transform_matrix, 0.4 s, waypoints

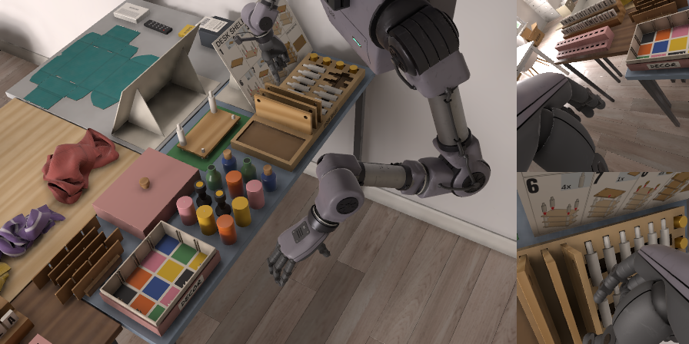R 81 -478 177, -2 74 -67, -43 -61 -66, 20, tips 14 22 124, 23 71 125, 5 43 74, -11 40 66, -27 37 59. L 334 300 322, -6 7 -100, -99 13 7, 96, tips 15 12 123, 26 -105 124, 5 -106 125, -16 -106 122, -40 -102 103. Base. Camera 564 931 1377, -17 -65 -75, -93 35 -9
right matrix: 0.903 -0.428 -0.018 0.081 -0.277 -0.615 0.739 -0.478 -0.328 -0.662 -0.674 0.177; gripper: 0.020; thumb: 0.014 0.022 0.124; index: 0.023 0.071 0.125; middle: 0.005 0.043 0.074; ring: -0.011 0.040 0.066; little: -0.027 0.037 0.059
left matrix: -0.133 -0.989 -0.061 0.334 -0.989 0.128 0.071 0.300 -0.062 0.070 -0.996 0.322; gripper: 0.096; thumb: 0.015 0.012 0.123; index: 0.026 -0.105 0.124; middle: 0.005 -0.106 0.125; ring: -0.016 -0.106 0.122; little: -0.040 -0.102 0.103
base: 0.000 0.000 0.000

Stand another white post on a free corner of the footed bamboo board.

right matrix: 0.670 -0.721 -0.176 -0.053 -0.487 -0.606 0.629 -0.488 -0.560 -0.336 -0.758 0.140; index: 0.022 0.071 0.125
left matrix: -0.132 -0.989 -0.061 0.333 -0.989 0.128 0.071 0.301 -0.063 0.069 -0.996 0.322
